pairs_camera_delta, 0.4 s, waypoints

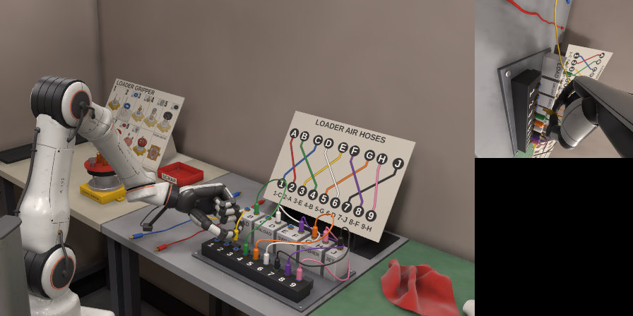R 2 208 1637, 74 58 -34, 58 -28 77, 0, tips 24 54 154, 26 81 156, 9 65 89, -14 61 79, -31 59 72. Base. Camera 890, 2 -93 -36

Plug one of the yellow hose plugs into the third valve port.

position x=+5 y=+5 z=+4 rotation rx=+0.0 ry=-0.3 rz=-0.7 thumb thumb_x=+5 thumb_y=+22 thumb_z=-13 index index_x=+5 index_y=-21 index_z=-13 middle middle_x=+0 middle_y=-1 middle_z=-1 ring ring_x=-1 ring_y=+0 ring_z=-1 little little_x=+1 little_y=+0 little_z=+0
